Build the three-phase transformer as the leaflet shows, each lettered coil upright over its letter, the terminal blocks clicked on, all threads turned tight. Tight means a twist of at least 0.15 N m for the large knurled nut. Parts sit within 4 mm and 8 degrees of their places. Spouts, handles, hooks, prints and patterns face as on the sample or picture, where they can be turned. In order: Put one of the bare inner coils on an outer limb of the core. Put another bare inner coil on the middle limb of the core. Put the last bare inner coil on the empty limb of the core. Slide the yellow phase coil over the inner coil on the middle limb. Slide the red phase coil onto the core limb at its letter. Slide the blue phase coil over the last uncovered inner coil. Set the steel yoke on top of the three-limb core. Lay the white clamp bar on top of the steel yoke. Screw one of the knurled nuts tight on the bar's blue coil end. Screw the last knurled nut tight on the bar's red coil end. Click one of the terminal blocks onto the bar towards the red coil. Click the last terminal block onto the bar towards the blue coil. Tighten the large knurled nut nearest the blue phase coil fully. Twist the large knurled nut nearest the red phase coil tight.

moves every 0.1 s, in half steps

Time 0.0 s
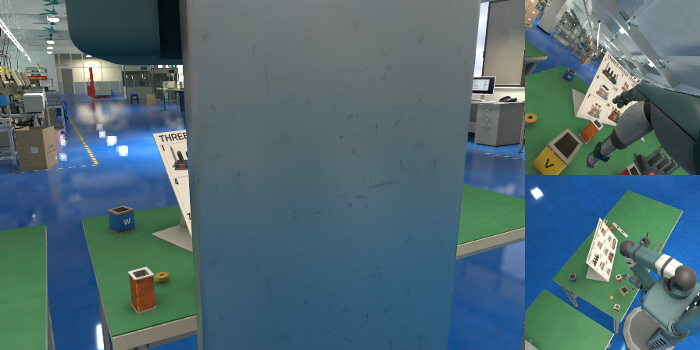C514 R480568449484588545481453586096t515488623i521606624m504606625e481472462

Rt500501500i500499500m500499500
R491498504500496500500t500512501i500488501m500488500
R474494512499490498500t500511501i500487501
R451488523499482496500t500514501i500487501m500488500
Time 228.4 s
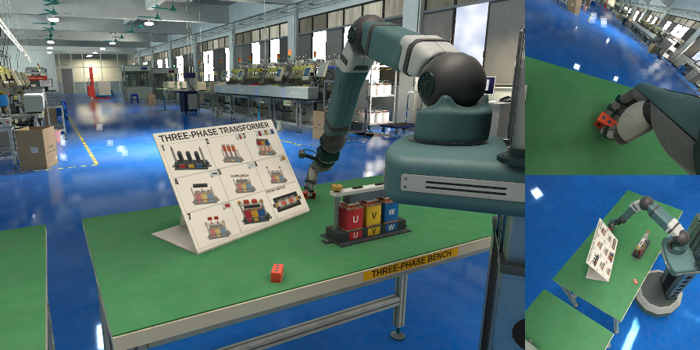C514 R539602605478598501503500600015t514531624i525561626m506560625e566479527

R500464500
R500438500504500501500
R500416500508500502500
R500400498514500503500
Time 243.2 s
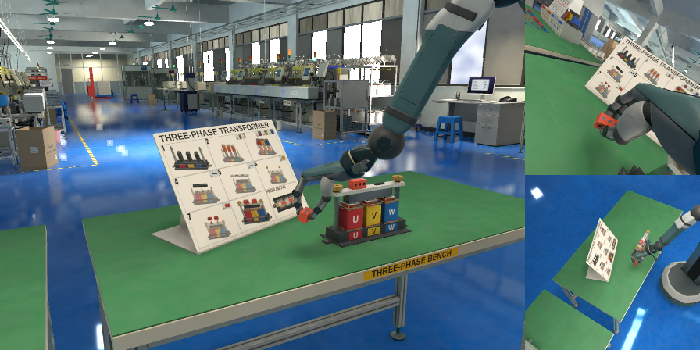C514 R525579483468595498422475557016t515531624i524560625m507563625e607462453

R534498536504508509500
R518500519503504505500
hold
hold
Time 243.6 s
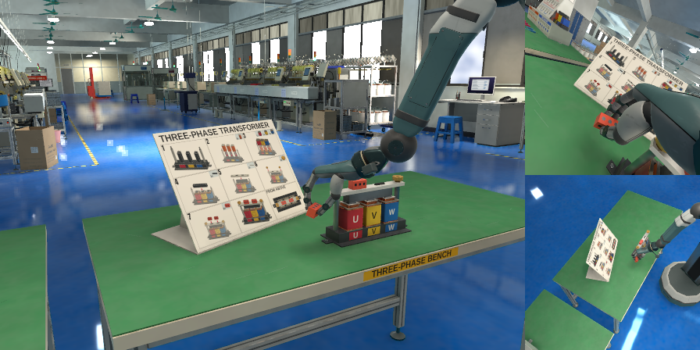C514 R529579488463593501425470559016t515531624i524560625m507563625e609461456

hold
B504500501
B515500506
B531500512
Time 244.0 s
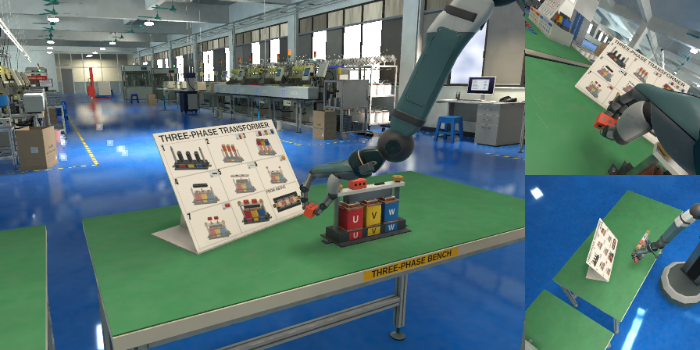C514 R526578487463593501425469558016t515531624i524560625m507563625e606461455

B546501518
Rt504524491m499489495 B556501521
R498502500 B558501522
B554501519
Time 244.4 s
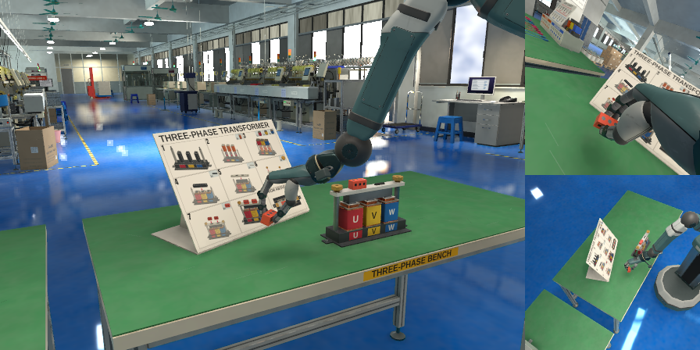C514 R499579476464593499421470554015t516531624i524560625m506562624e584461450

B543501517
B529500511
hold
hold
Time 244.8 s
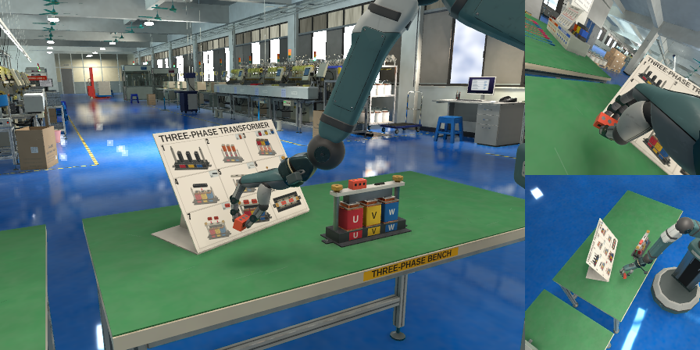C514 R488579471464593498420470552015t517531624i524560625m506562624e570461446

hold
hold
hold
hold
